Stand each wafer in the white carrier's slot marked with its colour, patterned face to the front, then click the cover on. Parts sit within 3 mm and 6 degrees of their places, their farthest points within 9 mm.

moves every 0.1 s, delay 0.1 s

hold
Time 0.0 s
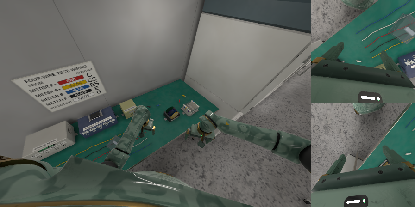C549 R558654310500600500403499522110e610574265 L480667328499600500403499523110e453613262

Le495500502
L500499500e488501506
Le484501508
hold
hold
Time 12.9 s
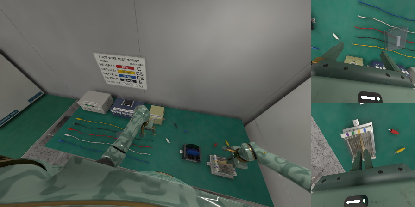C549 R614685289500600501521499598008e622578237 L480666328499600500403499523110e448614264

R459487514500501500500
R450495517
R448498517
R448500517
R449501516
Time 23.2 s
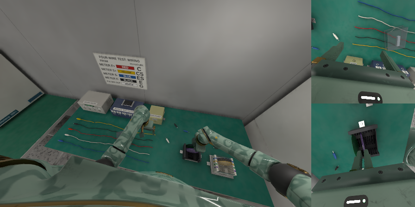C549 R566688310500600501479501402008e597595256 L480667328499600500403500523110e448614264

R499512499
R499512500
R500511500
R500510500
R500506500
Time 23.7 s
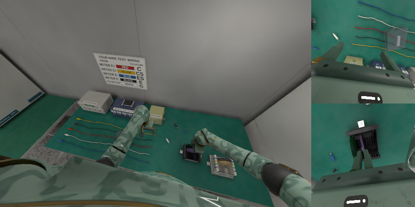C549 R566694310500600501479501402008e593597256 L480666328499600500403500523110e448614264

hold
hold
R500499500500500500492
hold
hold
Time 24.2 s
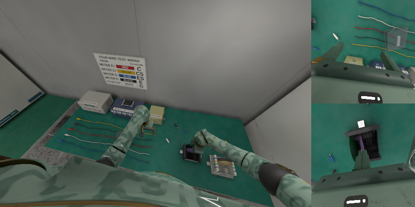C549 R566695310499600501479501402000e592597256 L480667328499600500403500523110e448614264

hold
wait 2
R500492499
R500483499
R500473499
R500464499
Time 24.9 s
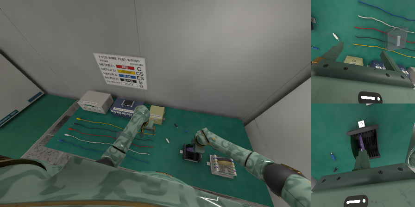C549 R566688309500600501479501402000e597595255 L480667328499600500403500523110e448614264

R501454499
R504449497
R516456490
R529467481
R540482474
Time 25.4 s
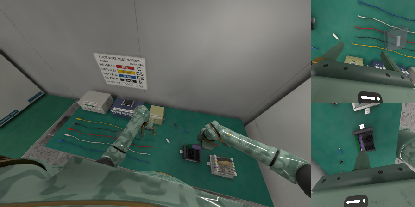C549 R572666305500600502479502402000e613584250 L480667328500600500403500523110e448614264

R546493471
R548499469
R547500470
R546499470
R546500470
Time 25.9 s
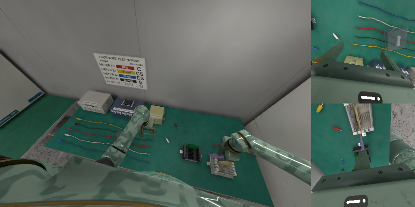C549 R596664290500600501479501402000e626574233 L480667328500600500403500523110e448614264

R543507472e512483477
R538517476e506491485
R525528484
R513535492
R504531497
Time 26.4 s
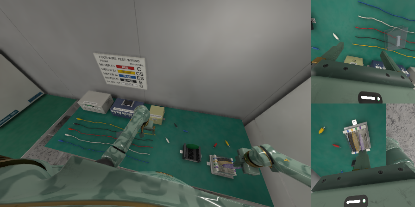C549 R613675280499600501479501402000e627573226 L480667328499600500403499523110e448614264

R501522499
R500511500
hold
hold
hold
hold
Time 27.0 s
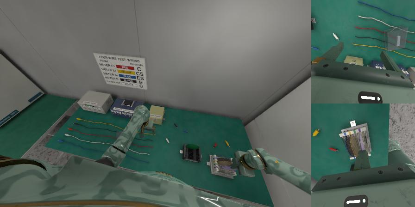C549 R613682280500600501479501402000e625577227 L480667328499600500403499523110e448614264

R499506500
R499512500
R499515500
R500515501
R500516500
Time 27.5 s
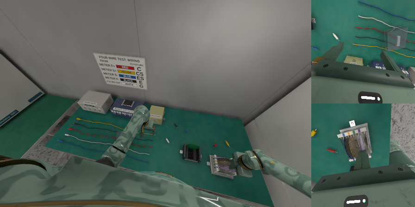C549 R613688280499600501479501402000e622581229 L480667328499600500403499523110e448614264

R500515500
R500513500
R500510500
hold
hold
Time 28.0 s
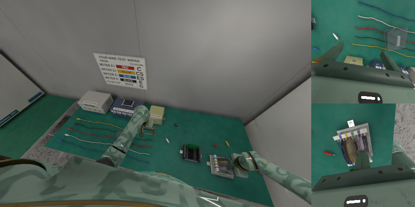C549 R613694280499600501479501402000e619585231 L480667328499600500403499523110e448614264

hold
R500500500500500500510
R500500500500500500509
hold
hold
hold
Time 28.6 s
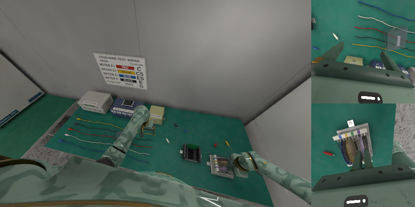C549 R613694280499600501479501402008e619585231 L480667328499600500403499523110e448614264

hold
R500491500
R499481501
R494471504
R487467509
R474475520499500500500
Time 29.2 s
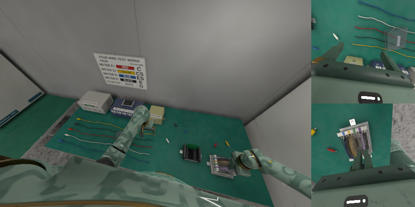C549 R610683282500600501479501402008e623579229 L480667328499600500403499523110e448614264

R462488530
R455497536e483514532
R456500536e480514534
R455500536
R455500535
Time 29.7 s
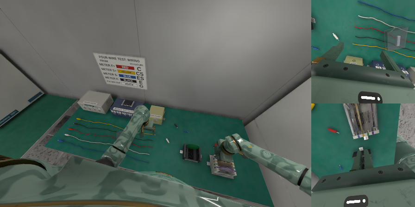C549 R589680299500600500479500402008e615585244 L480666328499600500403499523110e448614264

R455499536
R456501535
R464506529
R472512522501500500500
R484517511
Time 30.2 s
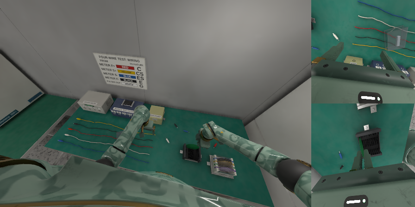C549 R569683315500600500479500402008e598591259 L480666328499600500403499523110e448614264

R494517504
R500511500
R500503500
hold
hold
hold
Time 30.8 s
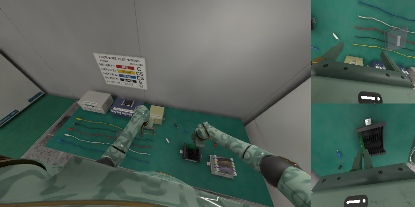C549 R567687317499600501479501402008e594593261 L480666328499600500403500523110e448614264

R500505500
R500509500
R500512501
R499512500
R499511499
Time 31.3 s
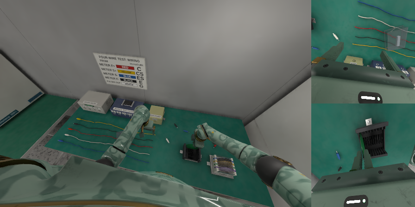C549 R567692317499600501479500402008e590595261 L480666328499600500403499523110e448614264

R499509499
R501506499
R500502499500500499500
R500500500
R500499500500500500492
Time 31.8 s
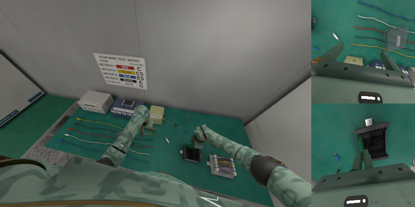C549 R567695316500600500479501402008e587596262 L480666328499600500403499523110e448614264

R500499500
hold
hold
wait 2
R500492500
R500482500
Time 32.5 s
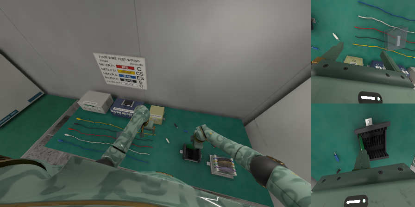C549 R567695316500600500479500402000e588596262 L480666328499600500403500523110e448614264

R500471500
R500462499
R502452498500497500500
R505448496500490500500
R513457491499474500500
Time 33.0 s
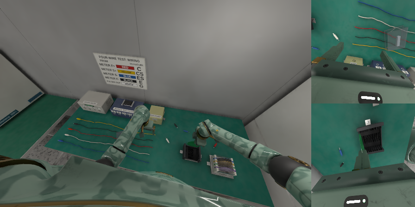C549 R568675316500600501482501402000e603587260 L480666328499600500403500523110e448614264

R521471485499459500500
R526485481499451500500
R527494481499449500500
R527498481499448500500
R526499482499449500500
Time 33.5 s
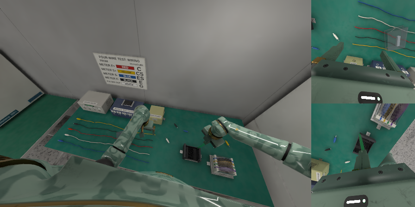C549 R579665308500600501557501418000e617575254 L480666328499600500403500523110e448614264

R526499482500449500500e517480490
R526499481500449500500
R527499481499449500500
R527500481499449500500
R526499482500449500500
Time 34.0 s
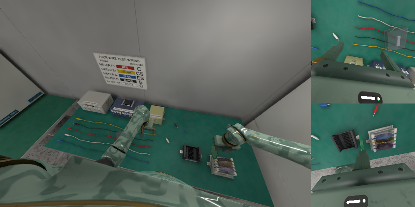C549 R593664299500600500600500496000e625566248 L480666328499600500403500523110e448614264

R526499482500449500500
R526500482500449500500
R526501482500449500500
R526507481500450500500
R524514483500453500500
